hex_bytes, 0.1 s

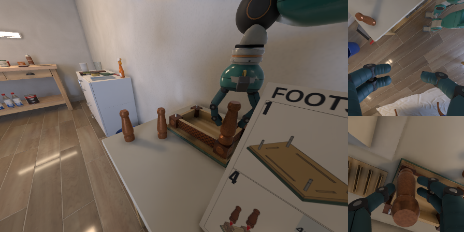R 158 165 282, 1 100 0, -93 1 37, 40, tips 0 -29 145, 12 28 147, -12 28 147. L -302 -37 162, 0 100 0, 4 0 -100, 48, tips 0 33 130, 12 -32 131, -12 -32 130. Base. Head 0 28. Camera 1068, 0 47 88, 100 0 0

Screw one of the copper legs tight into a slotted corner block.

800800800800800800AE28008008008008008008008008008008008008008008009E1800800800800800800800800800800800800800800
